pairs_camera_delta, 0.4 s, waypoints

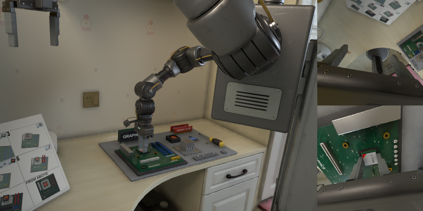R -76 206 1258, -7 96 27, -53 -26 81, 33. L -302 -158 643, -7 96 27, 41 -22 88, 110. Base. Camera 1351, 7 -96 -27

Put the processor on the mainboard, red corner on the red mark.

R: position x=+0 y=+1 z=+0 rotation rx=+0.1 ry=+0.0 rz=+0.0 grip=-6 | L: position x=+0 y=+0 z=+0 | base forward=+0 left=+0 turn_left=+0.0
